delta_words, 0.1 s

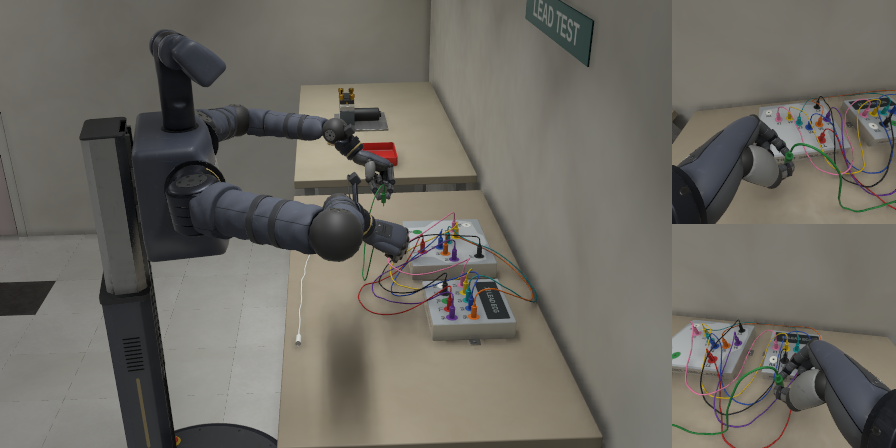R 115 843 1612, 10 84 54, 99 -1 -17, 1, tips 14 35 124, 16 58 125, 6 44 64, -10 42 57, -22 41 52. L 109 844 1947, 12 84 -53, -98 1 -21, 2, tips 14 -34 124, 16 -58 125, 6 -44 67, -10 -41 60, -22 -41 54. Base. Camera 1008, -1 43 90, 100 2 0

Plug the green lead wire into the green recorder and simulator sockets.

R right 21 up 5 away 8 tipaway 5 close 1t502510497i502490497m500501498r500500500l500501499 L right 21 up 6 near 31 tipnear 5 tipright 1 close 2t501494499i501506499m500500500l500500500 B500500500
